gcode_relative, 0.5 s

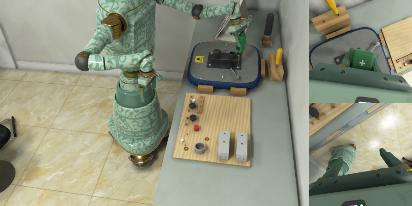R 359 -407 202, -1 0 -100, 0 -100 0, 110. L 674 167 237, 38 -13 -92, -33 -94 0, 42. Base. Camera 1085 -1614 1367, -38 65 -66, 89 45 -6

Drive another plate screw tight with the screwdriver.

T2 G91 G1 X-0.4 Y-0.5 Z-9.4 A0.4 B0.1 C0.0 S1.4
